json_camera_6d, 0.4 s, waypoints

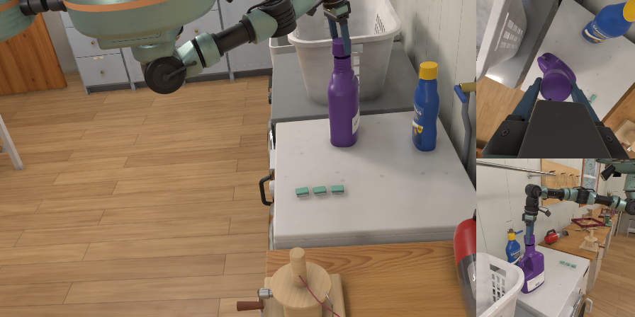R 312 -337 1551, 27 77 57, 34 48 -81, 57. Camera 1777, -14 -83 -55
{"arm": {"position": [0.312, -0.337, 1.551], "rotation": [0.902, -0.410, 0.131, 0.337, 0.482, -0.809], "gripper": 0.057}}

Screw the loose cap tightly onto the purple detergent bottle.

{"arm": {"position": [0.314, -0.327, 1.557], "rotation": [0.902, -0.410, 0.131, 0.337, 0.482, -0.809], "gripper": 0.047}}
